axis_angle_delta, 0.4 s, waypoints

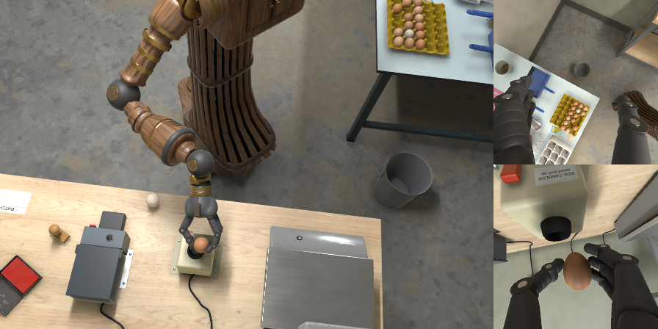R 589 -563 1038, 67 -46 -58, 64 76 14, 36, tips 0 -27 144, 23 21 146, 0 27 147, -23 25 146. L 453 696 1382, 43 -7 -90, -32 -95 -8, 126, tips 0 76 145, 23 -74 147, 0 -74 147, -23 -74 147. Camera 897 -723 2321, -31 29 -91, 59 80 6

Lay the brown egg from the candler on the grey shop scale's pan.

right position: 4.3 3.8 1.0; rotation: 0.85 0.01 -0.53 17.3; gripper: 2.1; thumb: 0.0 0.6 -0.2; index: 0.0 0.0 -0.1; middle: 0.0 -0.6 -0.1; ring: 0.0 -0.3 -0.1
left position: 0.2 0.0 -0.1; rotation: -0.25 0.42 -0.87 0.1
